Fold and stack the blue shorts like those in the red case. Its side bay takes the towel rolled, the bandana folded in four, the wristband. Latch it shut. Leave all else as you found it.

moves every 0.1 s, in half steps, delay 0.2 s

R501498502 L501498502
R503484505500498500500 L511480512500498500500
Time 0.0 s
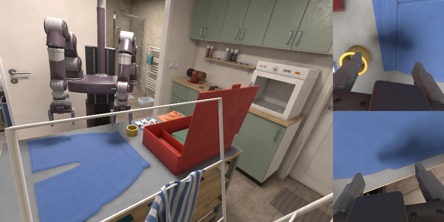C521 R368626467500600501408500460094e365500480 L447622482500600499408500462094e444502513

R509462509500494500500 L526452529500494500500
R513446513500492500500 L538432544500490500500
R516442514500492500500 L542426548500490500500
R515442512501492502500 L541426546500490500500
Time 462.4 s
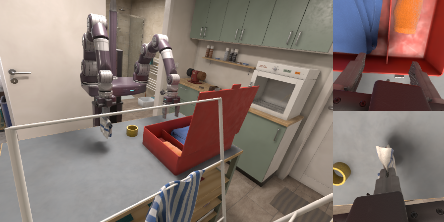C521 R431606463503600497427500432003e409489493 L522604493507599488415500448080e490499540

R518480509499486498500 L519490533500510500500
R520480508500486500500 L520490535502510499496
R521480507502484499500 L519492538503510501500
R521480507502484499500 L518492536503510501500
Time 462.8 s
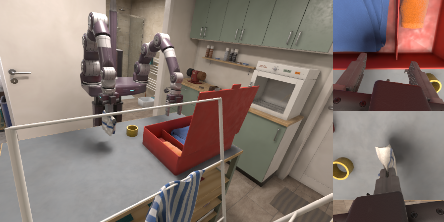C521 R435602464504600496435500424003e409486496 L526603499506599488411500454073e492497545

R522482509499484498500 L520490535503508501500
R522482509499484498500 L520490535503510501496
R525482510499484498500 L518492536500510500500
R525484510500482500500 L518492536500510500497
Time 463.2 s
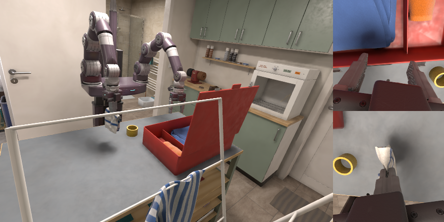C521 R440598465504600497444500417003e410485499 L531601507505599490408500460069e494495549

R525484510500482500500 L520492535503510501500
R527484509499482498500 L520492535503512501497
R529482508497482499500 L520492535502512499500
R530482510498482501500 L517492534502512499497
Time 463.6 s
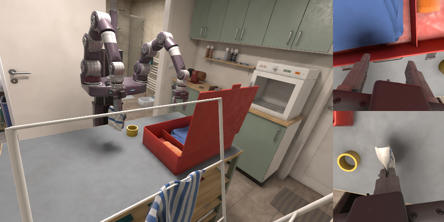C521 R446595467505600497455500411003e411484501 L535600514503599490405500468063e496494553

R530484510497482499500 L516492532502512499500
R530484510499482498500 L518492531502510499500
R531484509499480498500 L517494529502510499500
R531486509497480499500 L516494528501510502495
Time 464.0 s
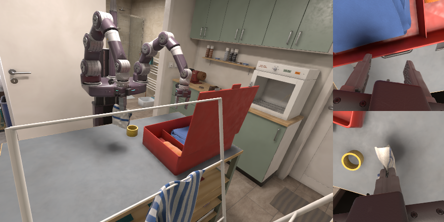C521 R452592469505600496468498405003e413484503 L539599521502600491403500477060e498493556

R532488511497480499500 L514494529501510502500
R534488510497482499500 L513494527502510499500
R532490511497482499500 L513494525502510499500
R531492509497480499500 L512494523502510499496
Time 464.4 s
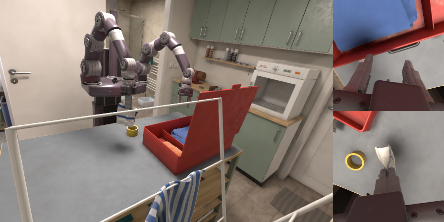C521 R460589470506600495482497402003e415484504 L543598527501600491401500484055e500493560

R531494509500480500500 L512494523502508499500
R531494509500482500500 L511494521502508499500
R531496509497482499500 L510496520500506500500
R532498511497480499500 L506496517500506500500
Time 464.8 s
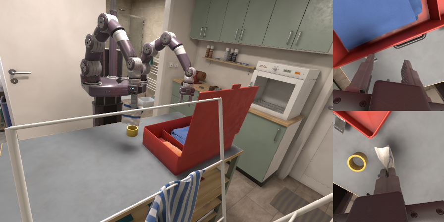C521 R467588472506600495496496400003e419485505 L547597532501600492400500491051e502493562

R530498512499480498500 L503496510
R530500510499482498500
R531498509497482499500
R531498509497482499500
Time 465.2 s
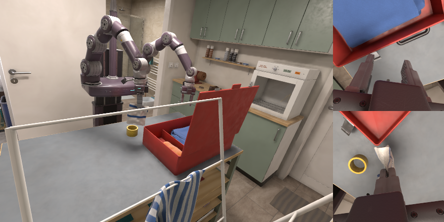C521 R474588474507600495510494401003e423487505 L548597535501600493400500495051e502493564

R531498509496482497500
R530498510497482499500
R530498510499482498500
R529498508499482498500
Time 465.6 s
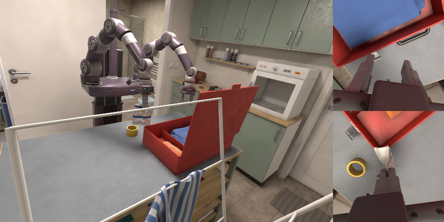C521 R482588476508599494523492403003e427489506 L548597535501600493400500495051e503493564

R526498507499484498500
R527498509499484498500
R527498509499484498500
R524498508497486499500
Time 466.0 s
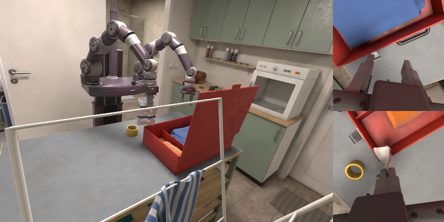C521 R488588477510599494535491407003e430491506 L548597535501600493400500494051e502493564

R523498506499488498500
R521498507499486498500
R521500505499486498500
R521500505499488498500
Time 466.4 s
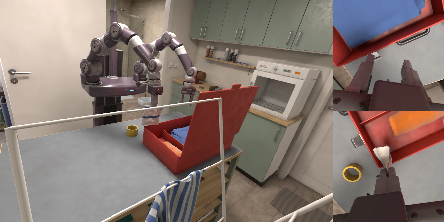C521 R495587479511599494544490411003e434494507 L548597535501600493400500494051e502493564

R519504506500490500500
R518508504500490500500
R515512504498490501500
R515514504498490501500
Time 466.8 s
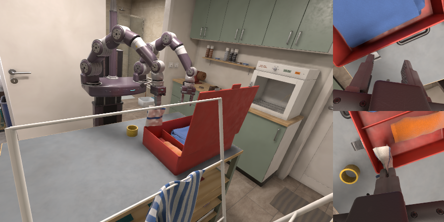C521 R499588480511599495552490415003e437496507 L548596535501600493400500494051e502493564

R515518504499492503500
R515518504498492501500
R513518503498492501500
R509516504498494501500
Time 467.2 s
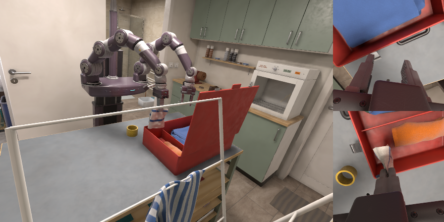C521 R503592480510599495558490419003e441501506 L548596535501600493400500494051e502493564

R505508502
hold
hold
hold
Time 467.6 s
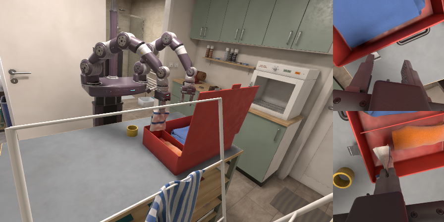C521 R506595481509599494561490421003e443504506 L548597535501600493400500494051e502493564

hold
R496498502500498500500
L497498499
R498498501500500500500 L495498498
hold
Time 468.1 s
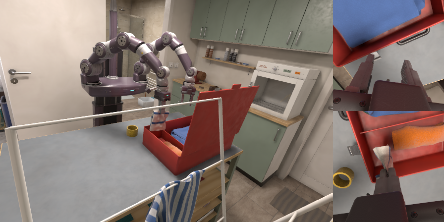C521 R506595481509599494561489422003e443504506 L548597535501600493400500494051e502493564

hold
hold
L498498501
hold
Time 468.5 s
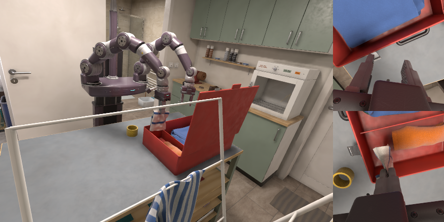C521 R506595481509599494561489421003e444504506 L548597534501600493400500495051e502493563

hold
R496498500
R496500500
R496508502
R496516502
R496520502501500502500
R496524502
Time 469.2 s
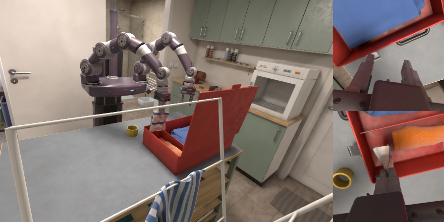C521 R506597481509599494561490421003e444504506 L548597534501600493400500494051e502493563

R497528504
R496530504502500499500
R494532505503500501500
R494534505
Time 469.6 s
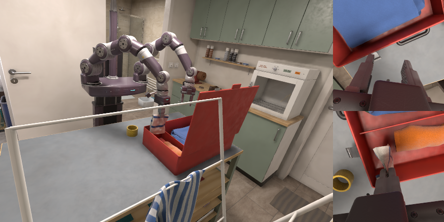C521 R506602482508600495561491421003e446507506 L548597534501600493400500494051e502493563

R496534504503498501500
R494532505
R492534506503500501500
R492532506
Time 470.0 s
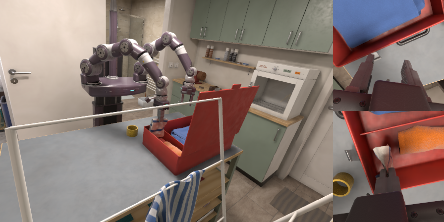C521 R505610483507600497561493421003e448511505 L548597534501600493400500494051e502493563

R492530506501500502500
R493528508501500502500
R493526508503500501500
R492524506
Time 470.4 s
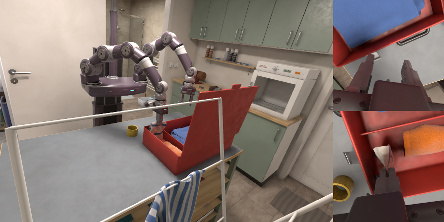C521 R504617484506600498561495421003e450515504 L548597534501600493400500494051e502493563

R492520506503500501500
R494516505
R498516501
R501516497
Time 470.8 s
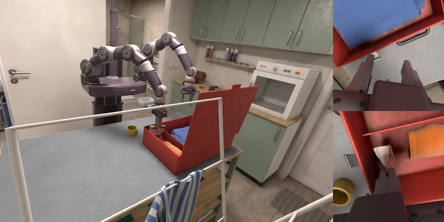C521 R503622485505600499561496421003e451518504 L548597534501600493400500494051e502493563

R502514495
R501510493
R504508491
R506506490497500499500
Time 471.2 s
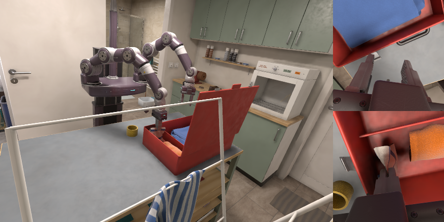C521 R504626485505600500561497421003e452522503 L548597534501600493400500494051e502493563

R507504487
R509504487
R507504487499500498500
R507506487
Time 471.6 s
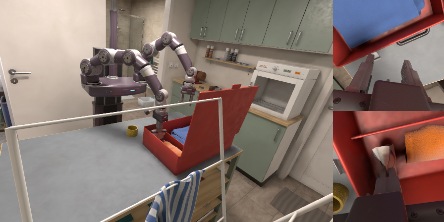C521 R506628482505600498561496421003e453524502 L548597534501600493400500494051e502493563

R507506487
R508508489
R506510490
R505510488
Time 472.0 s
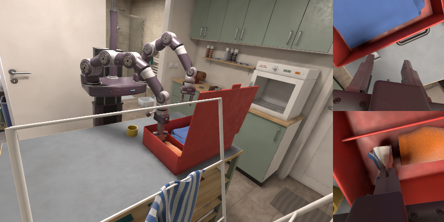C521 R508629479506600498561495421003e454528501 L548597534501600493400500494051e502493563

R505508488
R504510491
R504510491
R504512491
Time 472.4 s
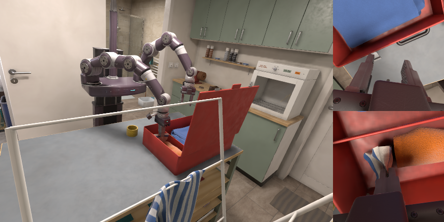C521 R510632477506600498561495421003e455532499 L548597534501600493400500494051e502493564

R506510490
R504512491
R504510494
R504512494
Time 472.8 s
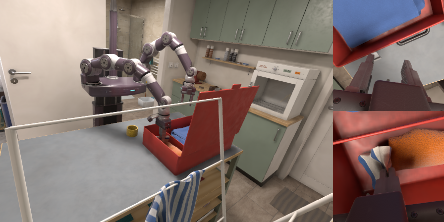C521 R512635475506600498561495421003e456536498 L548597534501600493400500494051e502493564

R503512492
R503512492
hold
hold
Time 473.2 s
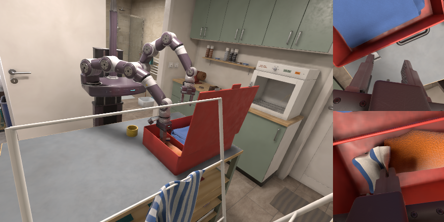C521 R513638473506600498561495421003e456541497 L548597534501600493400500494051e502493564

hold
hold
R496500502
R496502504501500502500
R496504504504502503500
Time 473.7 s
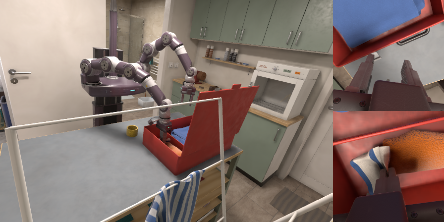C521 R513638473506600498561495421003e456542497 L548597534501600493400500494051e502493564

R494506505504502503500
R494508505502502504500
R494508505502502504500
R494508505502502504500
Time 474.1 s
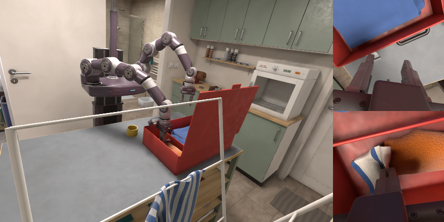C521 R512640474504600500560497420003e457544497 L548597534501600493400500494051e502493564

R494508505502504504500
R495510507
R495510507501502502500
R494508505501502502500
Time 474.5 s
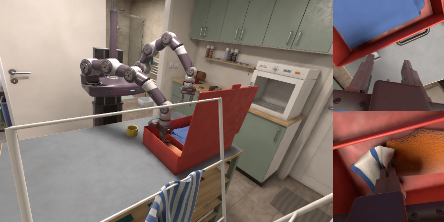C521 R512642475501600501558500419003e457547497 L548597534501600493400500494051e502493564

R494508505501504502500
R494508505
R496506504500502500500
R496504502
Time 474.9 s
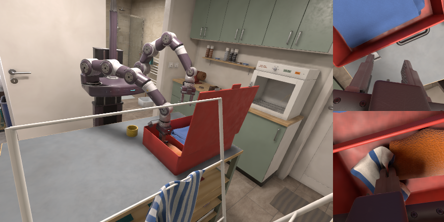C521 R511644476500600501556501417003e457549498 L548597534501600493400500494051e502493564

hold
hold
hold
R496496502500500500510
R496496502500500500507
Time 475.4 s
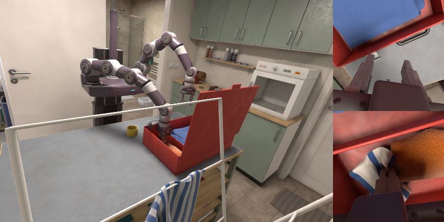C521 R511645476500600501556501417003e457550498 L548597534501600493400500494051e502493564

hold
hold
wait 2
R497496499500500500506
hold
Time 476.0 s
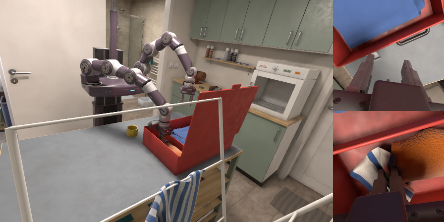C521 R511645476499600501556501417010e457550498 L548597534501600493400500494051e502493564

R497494499500500500503
R497492499
R497488499497500499500
R497486499
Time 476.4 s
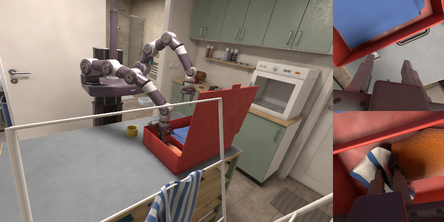C521 R511645476499600501556502417019e457550498 L548597534501600493400500494051e502493564

R498480501499500498500
R498474501498500496500
R497468499498500496503
R497466499
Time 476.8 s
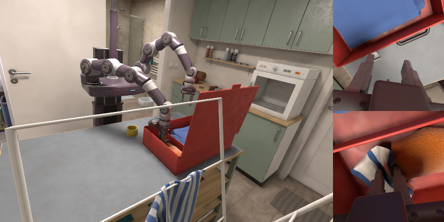C521 R511642476500600500556500417019e457547498 L548597534501600493400500494051e502493564

R497466499499500498503
R498464501498500496500
R496464502498502496506
R496464500499508498500
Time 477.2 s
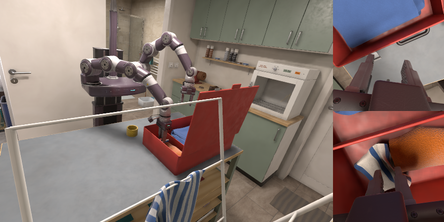C521 R511636476502600499556498417023e457540499 L548597534501600493400500494051e502493564

R496464500499512498507
R495462503501514497500
R494462505501514497508
R492464506499514498500
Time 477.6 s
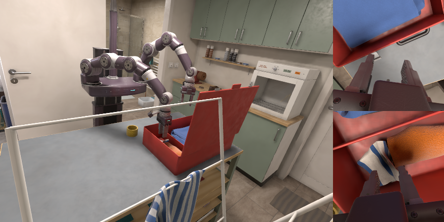C521 R511628476504600498552496415036e455532499 L548597534501600493400500494051e502493564

R492464506499516498507
R492466506501516497500
R493470508502516499508
R491474509502516499500
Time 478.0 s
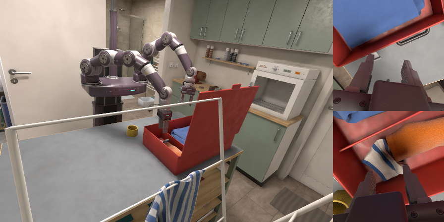C521 R511621477506600497542495409051e453525501 L548597534501600493400500494051e502493563

R490476507501518497506
R488480508500520500500
R488480508500522500506
R487482509502524499500
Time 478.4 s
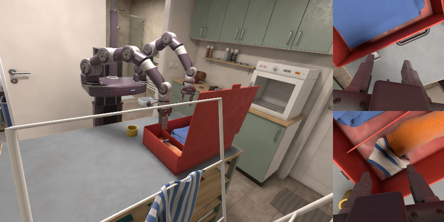C521 R509615479507600497530495405065e451519502 L548597534501600493400500494051e502493563

R485484510502522499505
R485486510501522502500
R484488508501520502504
R482488509503520501500
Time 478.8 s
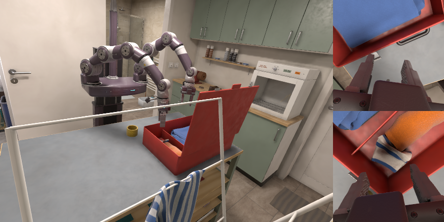C521 R507612480507600496514495401076e449515503 L548597534501600493400500494051e502493563

R483490511502518499504
R485492510500518500500
R486494507500516500504
R486494507500514500500
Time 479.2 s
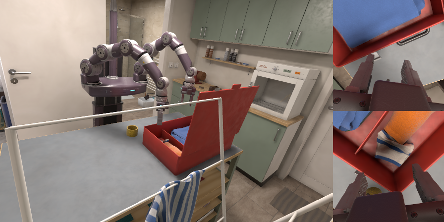C521 R504610482506600496499496400084e448512505 L548597534501600493400500494051e502493563

R489496505502510499500
hold
hold
hold
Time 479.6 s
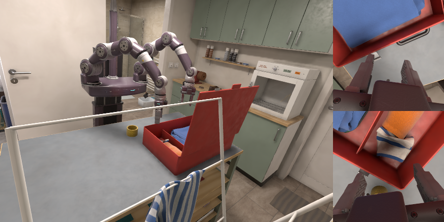C521 R502609484505600496488496401088e447510506 L548597534501600493400500494051e502493563

R487498505501504502500
R476498510501508502500
R471498514501508502500
R470500515501508502503
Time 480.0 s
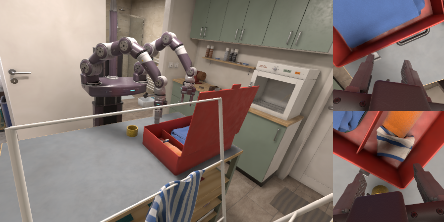C521 R501609484505600496487497401088e446509506 L548597534501600493400500494051e502493563

R467500514503510501500
R465500515503512501500
R463502516502512504500
R463504516502512504500
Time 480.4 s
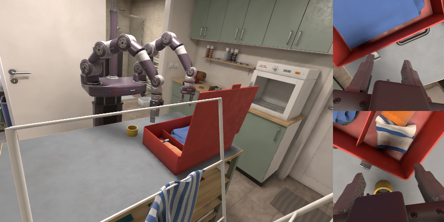C521 R495609487504600497480498402091e444506507 L548597534501600493400500494051e502493563

R462504517504512503500
R460504518504512503500
R460504518503514501500
R461506520504514503500
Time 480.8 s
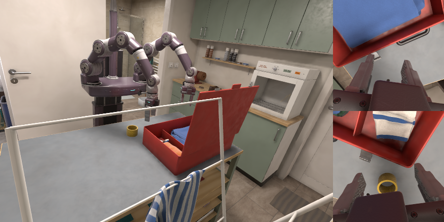C521 R488610491502600498471499404091e441503508 L548597534501600493400500494051e502493563

R461508520502514504500
R461508520502514504500
R456510520503516505500
R458512519503516505500
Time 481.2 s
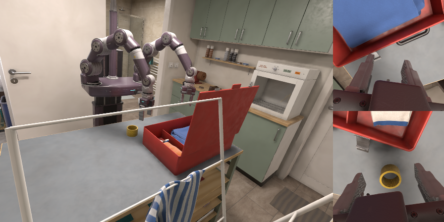C521 R480612495500600500462500408091e438500510 L548597534501600493400500494051e502493563

R458516519503514505500
R461520520504514503500
R462522519504514503500
R465522515502514504500
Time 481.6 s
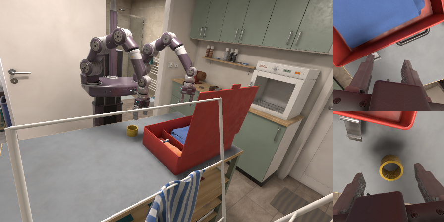C521 R472615499497600502451500413091e437499511 L548597534501600493400500494051e502493563

R471522513502514504500
R473524513502512504500
R479526511502510504500
R482528509501508502500
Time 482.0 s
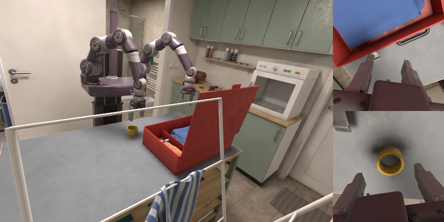C521 R465620503495600504442500418091e437500511 L548597534501600493400500494051e502493563

R486530507500506500500
R487532506500504500500
R491534504
R491532504502502499500
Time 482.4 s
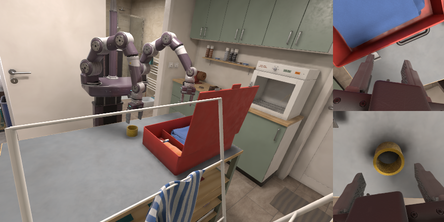C521 R461626505493600505437500422091e440504510 L548597534501600493400500494051e502493563

R492520502
hold
R498498501
hold
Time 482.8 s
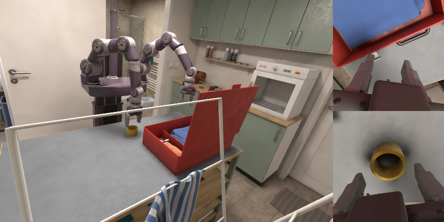C521 R460633506493600506436500423091e442509509 L548597534501600493400500494051e502493563

hold
hold
R497508499
R496516500
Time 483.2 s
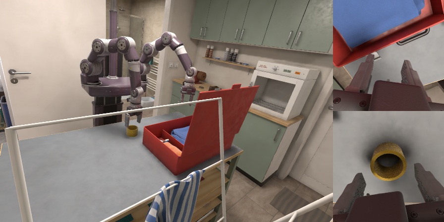C521 R460633506493600506436500423091e442509509 L548597534501600493400500494051e502493563

R495522503
R497524504
R496528502
R496528502
